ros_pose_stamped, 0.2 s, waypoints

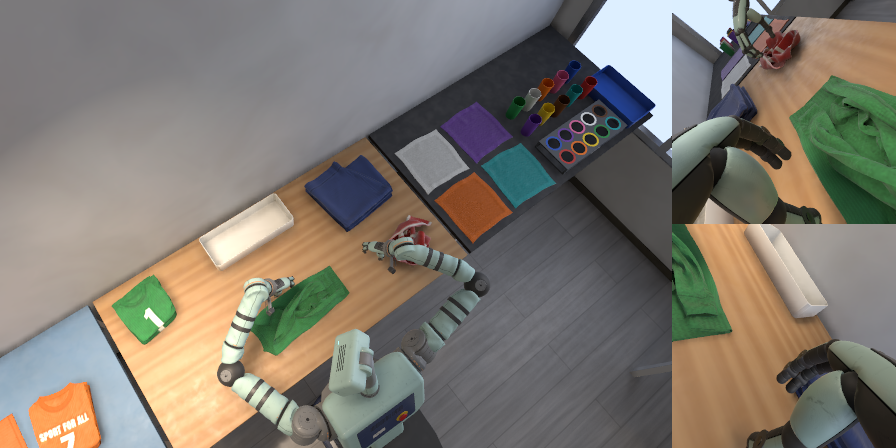R 528 -316 911, 0 0 -100, 90 44 0, 50, tips 13 8 104, 18 71 105, 4 71 105. L 592 51 917, 1 -1 -100, -9 100 -1, 50, tips 13 -8 104, 18 -70 105, 4 -71 105. Base. Camera 141 229 2662, 30 -26 -92, -55 -83 5
right_pose: {position: {x: 0.5284, y: -0.3155, z: 0.9105}, orientation: {x: -0.531, y: -0.848, z: 0.002, w: 0.000}}
right_gripper: {position: 0.0505}
right_thumb: {thumb_x: 0.0126, thumb_y: 0.0077, thumb_z: 0.1044}
right_index: {index_x: 0.0179, index_y: 0.0706, index_z: 0.1053}
right_middle: {middle_x: 0.0035, middle_y: 0.0709, middle_z: 0.1054}
left_pose: {position: {x: 0.5919, y: 0.0513, z: 0.9169}, orientation: {x: -0.047, y: 0.999, z: -0.003, w: 0.005}}
left_gripper: {position: 0.0505}
left_thumb: {thumb_x: 0.0127, thumb_y: -0.0075, thumb_z: 0.1041}
left_index: {index_x: 0.0176, index_y: -0.0704, index_z: 0.1054}
left_middle: {middle_x: 0.0035, middle_y: -0.0707, middle_z: 0.1053}
base: {forward: 0.0000, left: 0.0000, turn_left: 0.000}

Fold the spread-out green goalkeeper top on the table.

right_pose: {position: {x: 0.5287, y: -0.3160, z: 0.9110}, orientation: {x: -0.527, y: -0.850, z: 0.002, w: 0.000}}
right_gripper: {position: 0.0510}
right_thumb: {thumb_x: 0.0122, thumb_y: 0.0069, thumb_z: 0.1041}
right_index: {index_x: 0.0180, index_y: 0.0711, index_z: 0.1054}
right_middle: {middle_x: 0.0035, middle_y: 0.0714, middle_z: 0.1055}
left_pose: {position: {x: 0.5918, y: 0.0873, z: 0.9269}, orientation: {x: -0.046, y: 0.999, z: -0.001, w: 0.003}}
left_gripper: {position: 0.0509}
left_thumb: {thumb_x: 0.0128, thumb_y: -0.0076, thumb_z: 0.1042}
left_index: {index_x: 0.0177, index_y: -0.0713, index_z: 0.1055}
left_middle: {middle_x: 0.0038, middle_y: -0.0714, middle_z: 0.1050}
base: {forward: 0.0002, left: 0.0005, turn_left: 0.000}
